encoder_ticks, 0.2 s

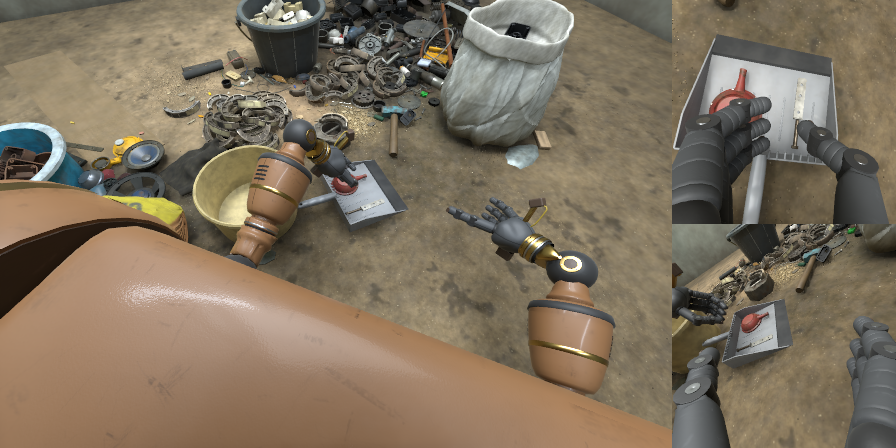R joints 4 14 98 70 -56 54, 606 -154 183, 61 71 -35, 60 -70 -38, 126, tips 0 -75 145, 23 74 147, 0 74 147, -23 74 147. L joints 19 7 89 32 -84 53, 639 183 132, 37 -43 -82, -65 -75 9, 26, tips 0 22 145, 23 -21 146, 0 -21 146, -23 -21 146. Torso joints 61. Camera 114 25 769, 48 19 -86, 36 -93 0
2088,2207,3163,2844,1407,2664,126,0,-75,145,23,74,147,0,74,147,-23,74,147,2268,2124,3057,2413,1087,2655,26,0,22,145,23,-21,146,0,-21,146,-23,-21,146,61

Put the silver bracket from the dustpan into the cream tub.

2088,2207,3162,2845,1407,2663,126,0,-75,145,23,74,147,0,74,147,-23,74,147,2317,2055,2995,2281,1033,2636,26,0,23,144,23,-21,146,0,-21,146,-23,-21,146,61
